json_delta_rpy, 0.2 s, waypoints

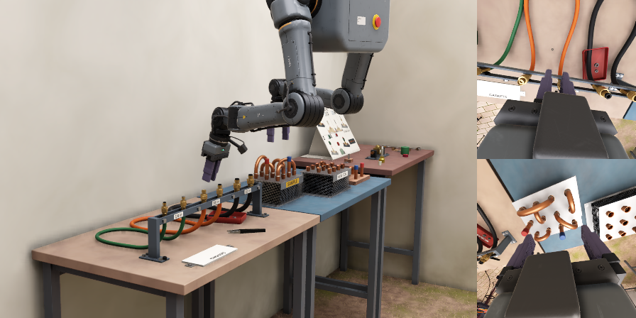R 476 -327 254, 0 0 -100, 0 -100 0, 94. L 344 246 188, 28 5 -96, 15 -99 -1, 20. Base. Camera -1072 1828 592, 62 -76 -16, -77 -63 1

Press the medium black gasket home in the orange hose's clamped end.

{"right": {"position": {"x": -0.1, "y": -0.1, "z": 0.0}, "rotation": {"roll": -0.1, "pitch": 0.0, "yaw": 0.0}}, "left": {"position": {"x": -22.8, "y": 45.3, "z": 4.7}, "rotation": {"roll": 0.9, "pitch": -5.1, "yaw": 0.0}}, "base": {"forward": 0.1, "left": -0.1, "turn_left": 0.0}}
